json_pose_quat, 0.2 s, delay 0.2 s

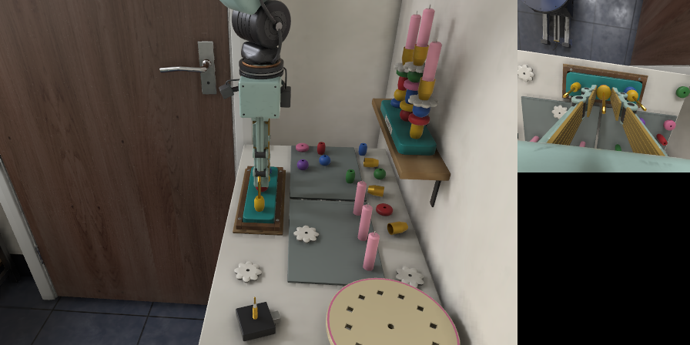R 650 549 81, 0 0 -100, 0 100 0, 37. Base. Camera 711 -254 599, -7 84 -54, 100 8 -1
{"arm": {"position": [0.650, 0.549, 0.081], "rotation": [0.001, 0.000, 1.000, 0.001], "gripper": 0.037}, "base": [0.000, 0.000, 0.000]}

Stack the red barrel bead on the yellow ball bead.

{"arm": {"position": [0.650, 0.550, 0.081], "gripper": 0.049}}
